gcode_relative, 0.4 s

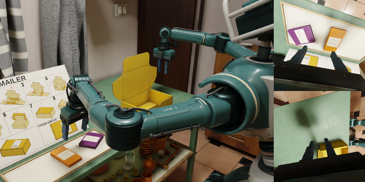R 579 -219 921, -1 0 -100, -100 -3 1, 33. L 501 428 851, 25 0 -97, -5 100 -1, 76. Base. Camera -204 896 1359, 61 -70 -38, -75 -66 2

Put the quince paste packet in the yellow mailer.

T2 G91 G1 X-0.9 Y44.1 Z-7.1 A0.2 B0.1 C0.7 S82.4
